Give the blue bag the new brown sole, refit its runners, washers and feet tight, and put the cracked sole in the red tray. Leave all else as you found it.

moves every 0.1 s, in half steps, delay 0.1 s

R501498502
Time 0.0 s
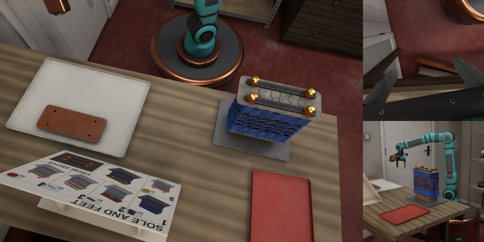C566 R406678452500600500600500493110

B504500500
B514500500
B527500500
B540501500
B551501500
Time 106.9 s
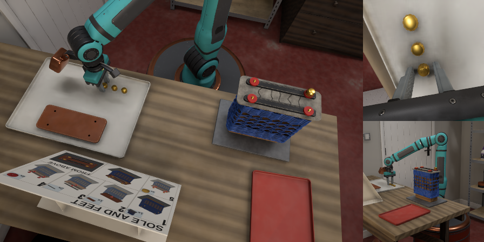C566 R437705376500600500475500403036

R517390498500508502500
R531376493500510500500
R544372488500512500500
R559378486500512500500
R574384484500510500500
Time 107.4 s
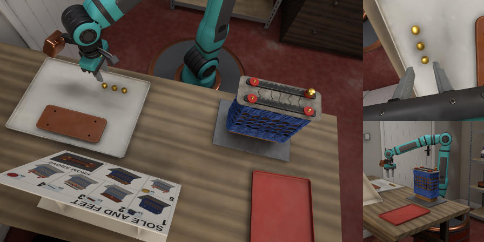C566 R440686376500600500470500405036

R586394478500510498500
R597404477500510498500
R605414475500512498500
R612422473498512500500
R617430470499512498500
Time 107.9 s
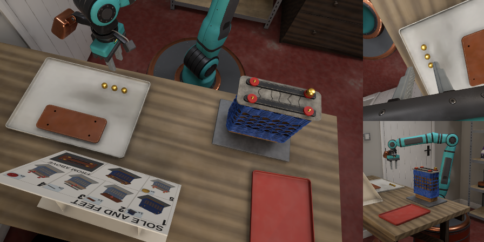C566 R459661371499600500461500408036

R621438471499510498500
R623446469500510498500
R626452468500510498500
R628456466499512498500
R630462467499512498500
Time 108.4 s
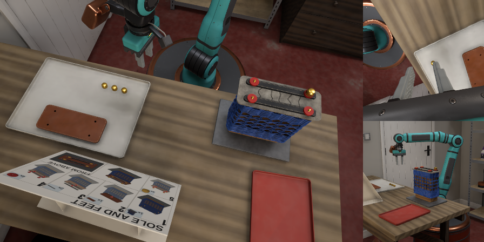C566 R485648364499600501453500411036

R630468467499512498500
R632472467499510498500
R632474467499510498500
R632476467499510498500
R633480465500512498500
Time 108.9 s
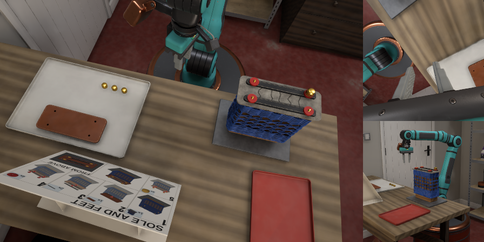C566 R512641357499600500446499416036

R633484465501512496500
R635486464501510496500
R635488464499510496500
R637488464499510498500
R636492466499512498500
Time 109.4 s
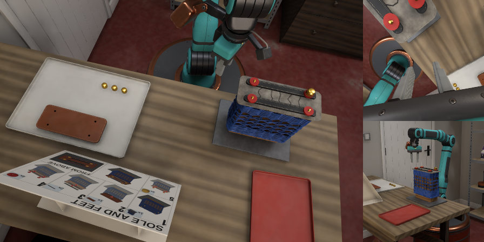C566 R540637350499600500439500421036

R637494464500510498500
R635494464501510496500
R635496464501510496500
R636498466499512498500
R636500466499512498500
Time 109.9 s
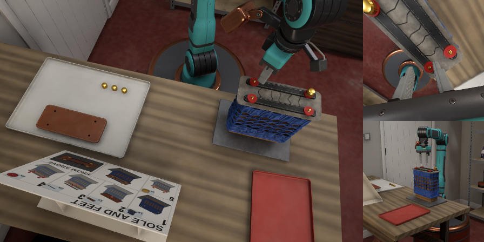C566 R569635343499600500432500426036

R632500467499510498500
R617504470500508498500
R595510476500506498500
R564512485500506498500
R533508492
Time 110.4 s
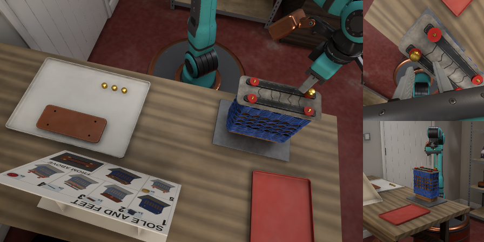C566 R593636337499600500427499431036

hold
hold
R500498502
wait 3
R498498501
R495498503
hold
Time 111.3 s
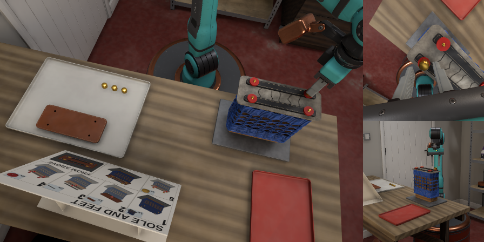C566 R599637335500600500426500433036

hold
hold
hold
R500510502
R500522502
R500528502
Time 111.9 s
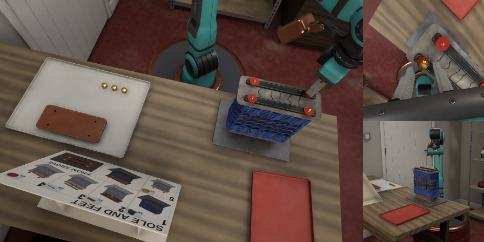C566 R599637336500600500426500433036

R499526504
hold
hold
R498500501
hold
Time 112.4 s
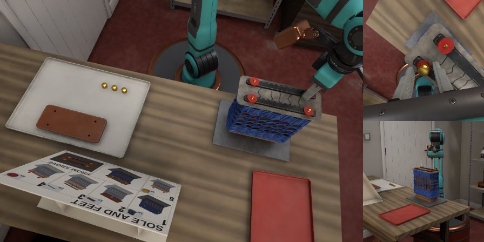C566 R599642336500600500426500433036

hold
R500498502
R500498502500474500464
R500498502500430500500
R500498502500390500500
R500498502500368500500
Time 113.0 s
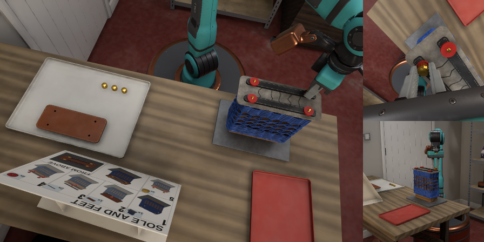C566 R599643336500600500443500418021

R500498502500360500500
R500498502500360500500
R500498502500360498500
R500498502500360498500
R500498502500360498500
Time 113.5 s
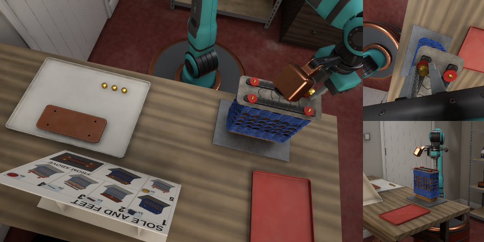C566 R599642336500600500541500409021

R500498502498360500500
R500498502498360500500
R500498502498360500500
R500498502500360498500
R500498502500360498500
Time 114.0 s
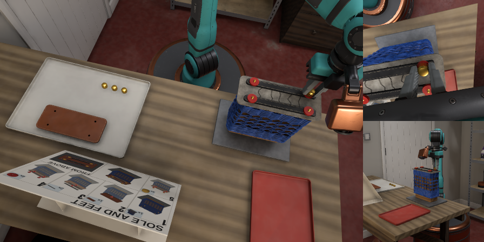C566 R599642336499600500600501491021

R500498502500360498500
R500498502500360498500
R500498502500360498500
R500498502500360498500
R500498502500360498500
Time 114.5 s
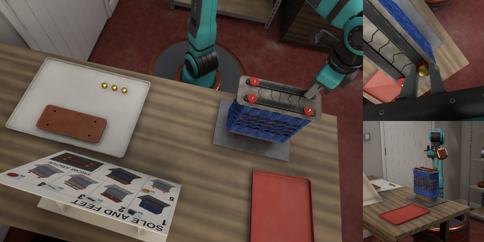C566 R599642336499600500566501575021

R500498502500360498500
R500498502502360500500
R500498502502360500500
R500498502502360500500
R500498502502360500500
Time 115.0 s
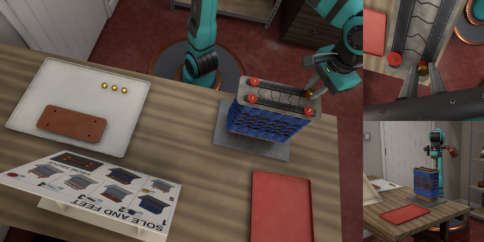C566 R599642336500600500458500591021

R500498502502362500500
R500498502500362500500
R500498502500360500500
R500498502500360502500
R500498502500384502500
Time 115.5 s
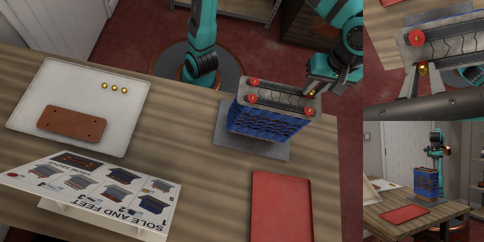C566 R599642336500600500400500510021

R500498502500430500500
hold
hold
hold
hold
R500498502500546500510
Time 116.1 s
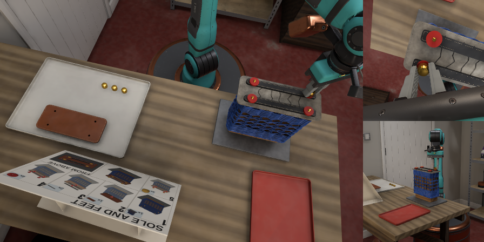C566 R599642336500600500405500469021

R500498502500592500500
R500498502500628500500
R498496501500638500500
R498496501500640500500
R497498503500640500500
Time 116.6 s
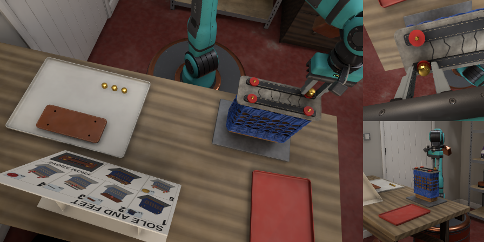C566 R599642336500600500405500531031

R499498504500640500500
R499498504500640500500
R500498502498640500500
R500498502498640500500
R500498502498640500500
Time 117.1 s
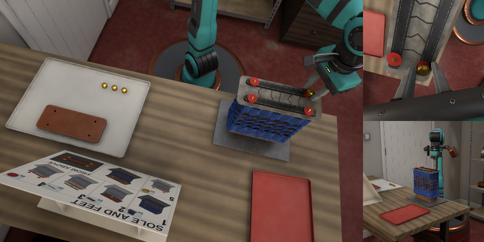C566 R599642336499600501479499598031

R500498502498640500500
R498498501498638500500
R497498503498638500500
R499496504500640500500
R499496504500640500500
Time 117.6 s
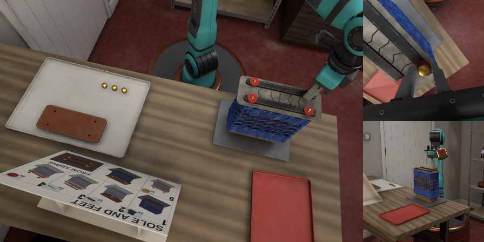C566 R599642335500600500574500567031

R500498502500640500500
R500498502500640502500
R500498502500640502500
R500498502500640502500
R500498502500640502500
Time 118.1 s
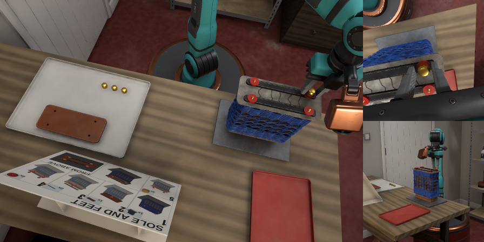C566 R599642336500600501598500479031

R500498502500640500500
R500498502500640500500
R500498502500640500500
R500498502500638502500
R500498502500638500500
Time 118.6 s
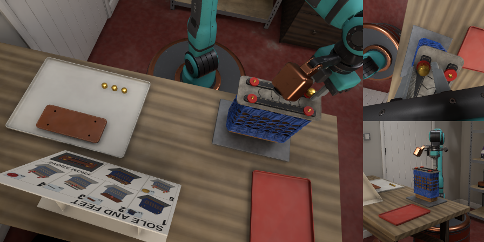C566 R599642336501600500521500402031

R498498501502640500500
R498498501502632500500
R498498501502594500500
R500498502500548500500
hold
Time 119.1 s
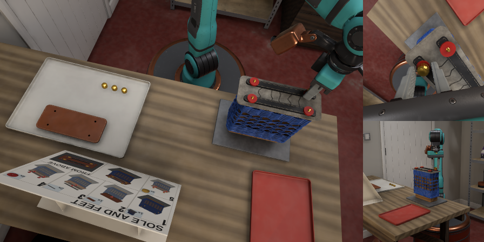C566 R599642335500600500431500428031

hold
hold
hold
R500496502500454500469
R500496502500408500500
R500498502500372500500
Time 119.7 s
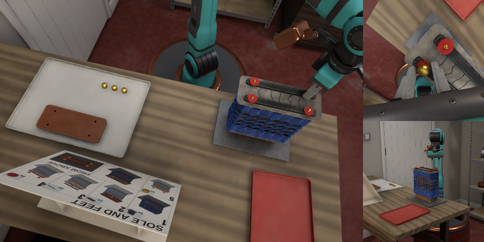C566 R599642336500600500430500428031

R499498504500362500500
R499498504500360500500
R498498501498360500500
R498498501498360500500
R498498501498360500500
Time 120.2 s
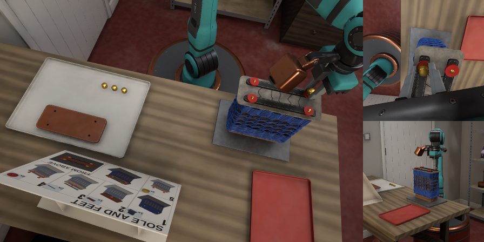C566 R599642336500600501522501402021

R498498501498360500500
R498498501498360500500
R498498501500360500500
R498498501500362498500
R498498501500362498500
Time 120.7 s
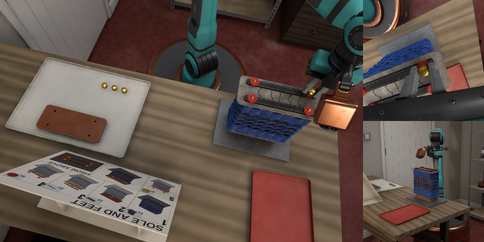C566 R599642336500600500592501461021

R500498502500360498500
R500498502499360498500
R500498502500360498500
R500498502500360498500
R500498502500360498500
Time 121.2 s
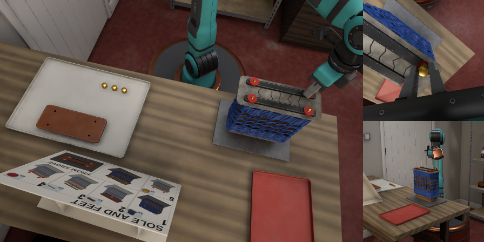C566 R599642336499600500574501567021

R500498502500360498500
R500498502500360498500
R500498502502360500500
R500498502502360500500
R500498502502360500500
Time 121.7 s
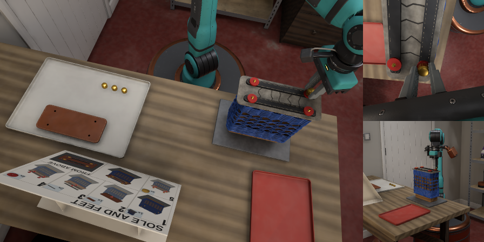C566 R599642336500600499478501598021

R500498502502360500500
R500498502500360500500
R500498502500360500500
R500498502500360502500
R499498504500368502500
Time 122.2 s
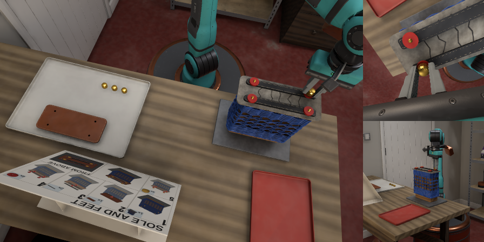C566 R599642335501600500405501530021

R499498504500406502500
hold
hold
hold
hold
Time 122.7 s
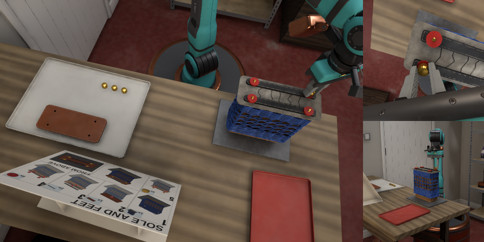C566 R599642335500600500405500469021

R499498504500546500510
R499498504500594500500
R498498501500628500500
R498498501500638500500
R498498501500640500500
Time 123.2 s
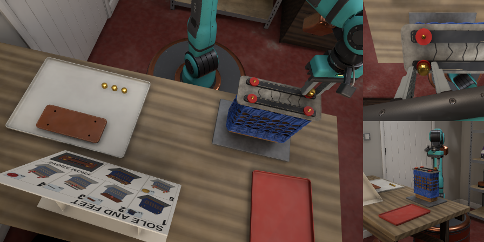C566 R599642336500600500400500500031

R500498502500640500500
R500498502500640500500
R500498502500640500500
R500496502498640500500
R498496501498640500500
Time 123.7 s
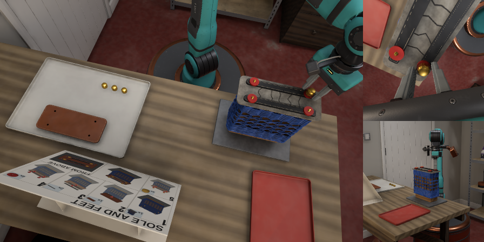C566 R599642336499600500450499586031

R498496501498640500500
R497498503498640500500
R499498504498640500500
R499498504498640500500
R500498502498640500500
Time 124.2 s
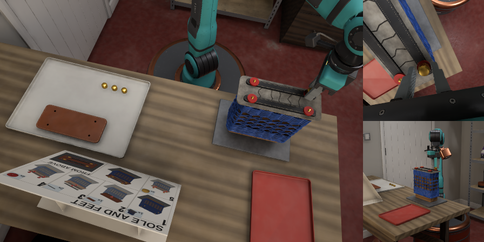C566 R599642336500600500559500581031

R500498502500640500500
R500498502500640500500
R500498502500640500500
R500498502500640502500
R500498502500640502500
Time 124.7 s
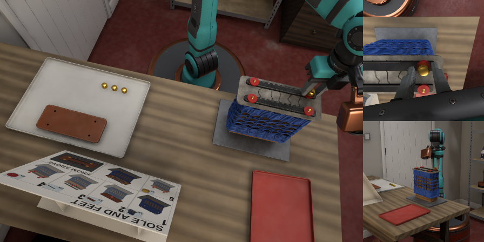C566 R599642335500600501600500500031

R500498502500638502500
R500498502500638500500
R499498504500640500500
R500498502500640500500
R500498502500640500500
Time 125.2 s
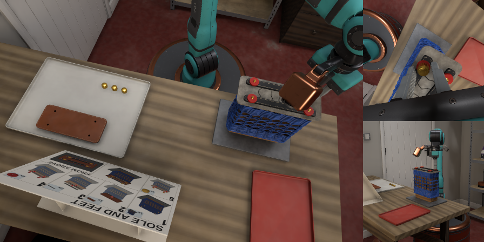C566 R599642336501600500541500409031

R500498502502640500500
R500498502502640500500
R500496502502632500500
R498496501500592500500
R498498501500548500500
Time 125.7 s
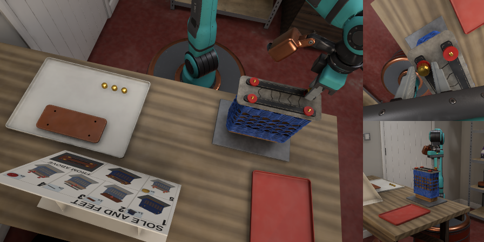C566 R599642336500600500442500419031

hold
hold
hold
hold
R499496504500454500469
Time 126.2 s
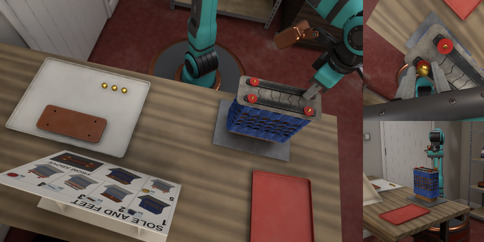C566 R599642335500600500426500433031

R499496504500408500500
R500498502500372500500
R500498502500362500500
R500498502500360500500
R500498502500360500500
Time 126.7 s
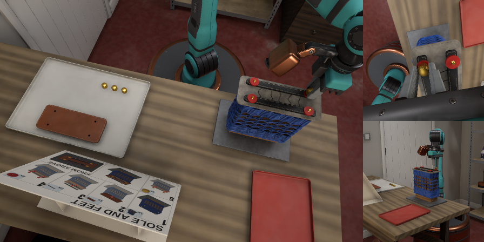C566 R599642336500600500480500402021

R500496502500360500500
R500496502500360500500
R498496501500360500500
R498496501500360498500
R500496502500360498500
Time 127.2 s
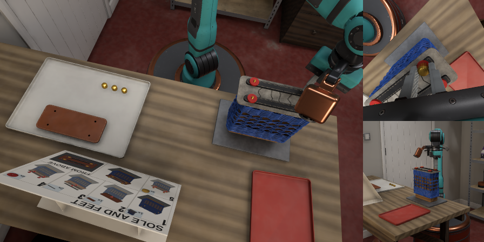C566 R599642336499600500575501434021

R500498502500360498500
R500498502499360498500
R500496502499360498500
R500496502499360498500
R500496502500360498500
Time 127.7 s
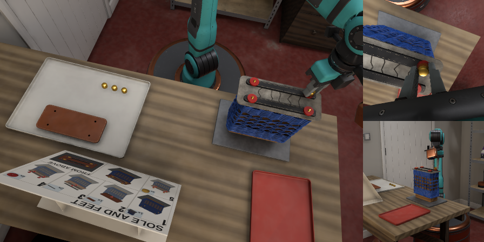C566 R599642336499600500591501542021

R500496502500360498500
R500498502500360498500
R500498502500360498500
R500496502502360500500
R500496502502360500500
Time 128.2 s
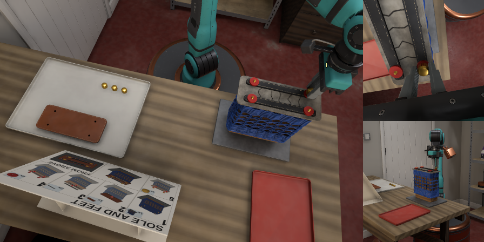C566 R599642336500600499509501600021

R500496502502360500500
R500496502502360500500
R500496502502360500500
R500496502502360500500
R500496502500362500500
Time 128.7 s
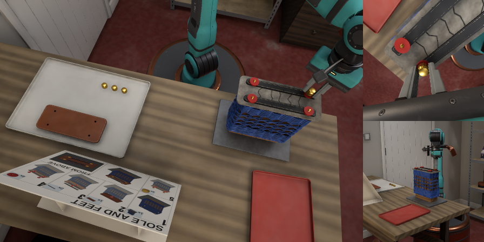C566 R599642336500600500418500558021

R500496502500362500500
R500496502500368502500
R500496502500406502500
R500498502500450500500
hold
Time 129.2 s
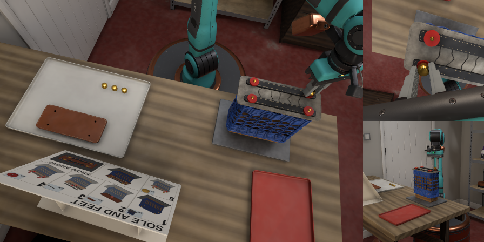C566 R599642336500600500403500476021

hold
hold
hold
R500498502500546502510
R500498502500594502500
R500498502500628500500
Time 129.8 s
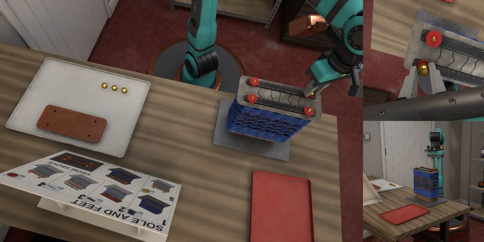C566 R599642336500600500403500474030

R497496503500638500500
R497496503500640500500
R498498501500640500500
R500498502498640500500
R500498502499640498500
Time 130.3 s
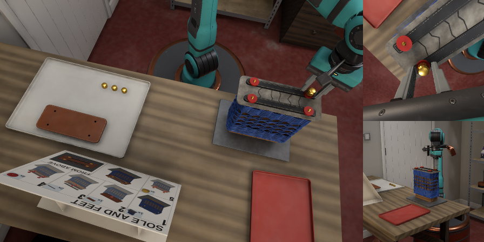C566 R599642336499600500419499559031

R499498504499640498500
R498498501498640500500
R500498502500640500500
R500498502500640500500
R500498502498640500500
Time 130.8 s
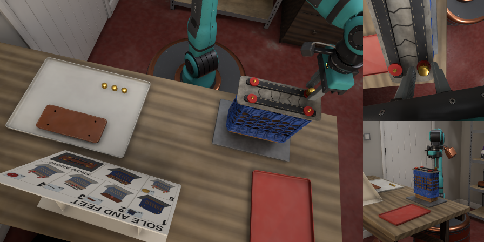C566 R599642336500600500510500599031

R499498504498640500500
R499496504498640500500
R499496504500640500500
R498498501500640500500
R500498502500638502500
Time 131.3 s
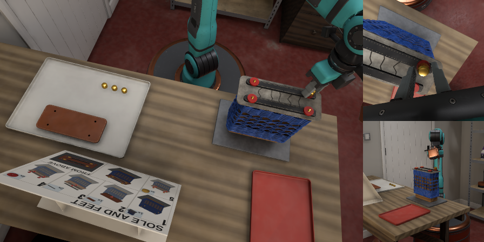C566 R599642336500600500595499531031

R500498502500638502500
R500498502500640502500
R500498502500640500500
R500498502500640500500
R500498502500640500500
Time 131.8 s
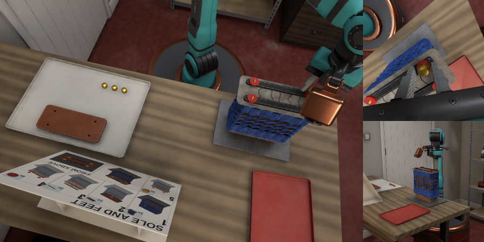C566 R599642336500600500581500441031

R500498502500640500500
R498498501502640500500
R498498501502640500500
R500498502502640500500
R500498502500632500500
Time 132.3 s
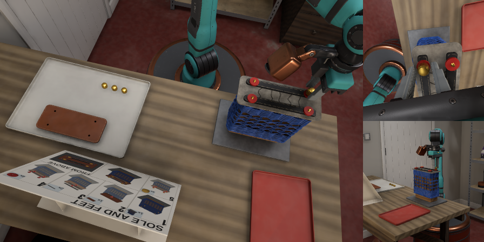C566 R599642336501600500479500402031

R500498502500592500500
R500498502500548500500
hold
hold
hold
